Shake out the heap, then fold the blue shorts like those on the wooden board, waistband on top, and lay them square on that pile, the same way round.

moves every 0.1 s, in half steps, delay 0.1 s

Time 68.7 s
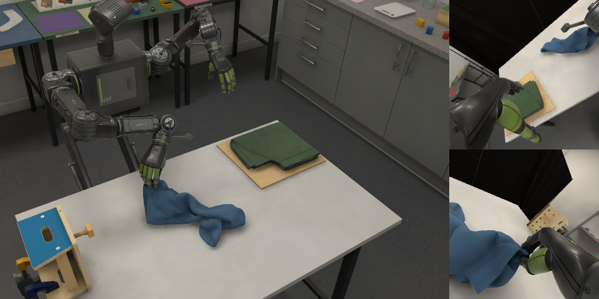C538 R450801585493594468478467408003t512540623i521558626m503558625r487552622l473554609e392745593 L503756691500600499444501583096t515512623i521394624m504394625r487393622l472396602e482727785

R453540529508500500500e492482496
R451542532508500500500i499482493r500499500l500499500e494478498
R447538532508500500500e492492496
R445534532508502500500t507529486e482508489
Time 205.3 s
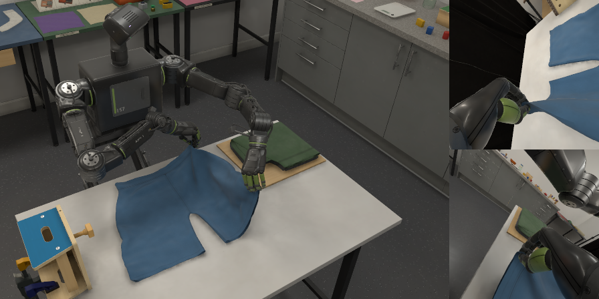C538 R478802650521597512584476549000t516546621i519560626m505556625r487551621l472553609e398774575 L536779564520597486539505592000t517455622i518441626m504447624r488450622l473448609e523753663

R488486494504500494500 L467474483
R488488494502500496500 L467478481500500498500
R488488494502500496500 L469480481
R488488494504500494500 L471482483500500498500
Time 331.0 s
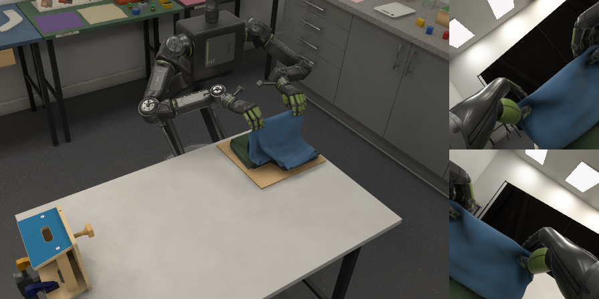C538 R547785660554570453549428451003t517541623i519560626m504558626r487553622l472554609e434786683 L586783686525569433471572563002t519458622i523439627m503442626r487446622l473447609e607790796

R485520520 L487518520
R487516520 L487518518
R489516518502500502500 L487518518502500502500
R491516516 L489516516504500502500
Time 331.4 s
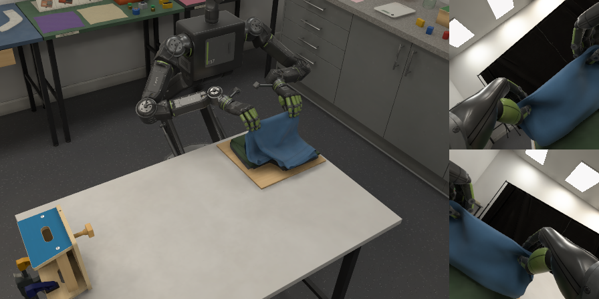C538 R544789664554570453549428451003t517541623i519560626m504558626r487553622l472554609e431789685 L583788690525570433471572564002t519458622i523439627m503442626r487446622l473447609e606793800

R490516514502500502500 L489516516
R488516514502500504500 L490514514502500502500
R488514514 L490514514504500502500
R490514514502500502500e490498502 L490514514
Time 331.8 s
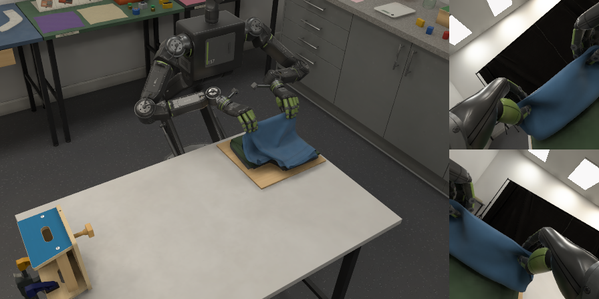C538 R542793667553572455551430449003t517541623i519560626m504558626r487553622l472554609e429790687 L581792693524572435470570565002t519458622i523439627m503442626r487446622l473447609e605795802

R490516514504500502500 L489514516502500502500
R490514514504500502500 L489516516504500502500
R491516516504500504500 L490516514506500502500
R490514514502500504500 L490514514506500502500
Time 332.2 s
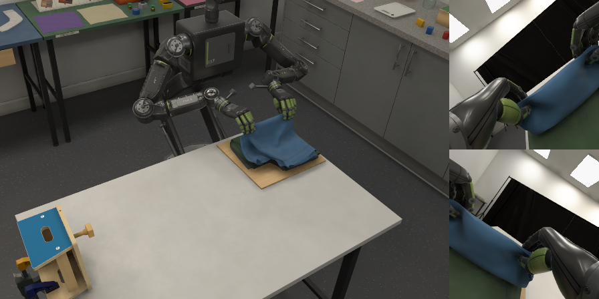C538 R540797670552574457552433448003t517541623i519560626m504558626r487553622l472554609e427791688 L579796696523574437469567567002t519458622i523439627m503442626r487446622l473447609e604796804

R490514514502500504500 L490514514504500502500e502498506
R490514514504500504500 L488514514504500502500
R490514514504500504500 L490514514504500502500
R490514512504500504500 L490514512506500504500
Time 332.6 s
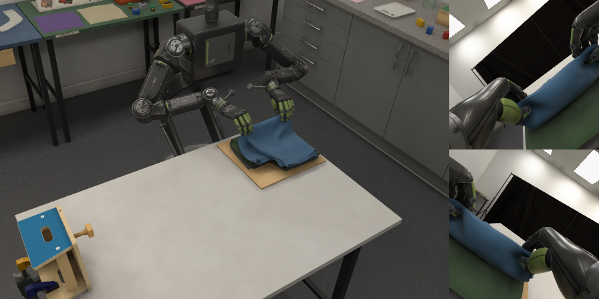C538 R538801673549576459554436446003t517541623i519560626m504558626r487553622l472554609e426791689 L577800699522577440468564570002t519458622i523439626m503442626r487446622l473447609e604796805

R490514512504500504500 L490512512506500504500
R492514512504500504500 L490510512504502502500
R492512512504500504500 L492512512504500502500t500475488i497521492
R494510510504500504500 L494512510506500502500m501510495
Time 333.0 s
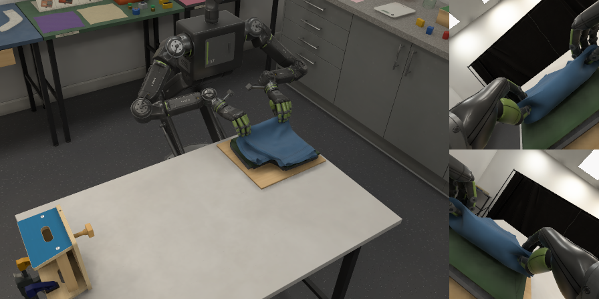C538 R536804675547579461556439444003t517541623i519560626m504558626r487553622l472554609e424792690 L575803701520579442467561572002t519458622i523439626m503442626r487446622l473447609e603797807

R494510510504500504500 L494512510506500502500
R494512510504500504500 L494512510504500502500i499522491m501510495r500503499
R494512510504500504500 L494512510504500502500
R494510508504500504500 L494510510504500502500
